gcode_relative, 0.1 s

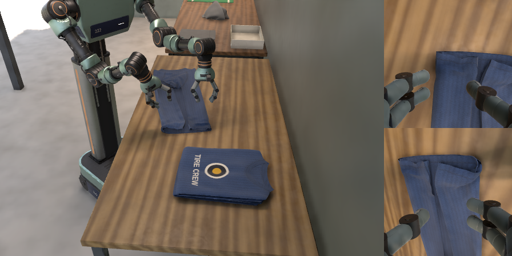R 567 -77 151, 14 44 -89, -62 -66 -43, 45, tips 0 -31 145, 12 30 147, -12 31 147. L 689 69 150, 14 -13 -98, -64 -77 1, 43, tips 0 31 145, 12 -30 146, -12 -29 147. Base. Camera 1532 -946 924, -55 60 -58, 74 67 0

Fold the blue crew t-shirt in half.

T1 G91 G1 X0.2 Y0.4 Z-8.3 A0.0 B0.0 C0.0 S44.1
T2 G91 G1 X-0.3 Y-0.4 Z-8.5 A0.0 B0.0 C0.0 S43.6
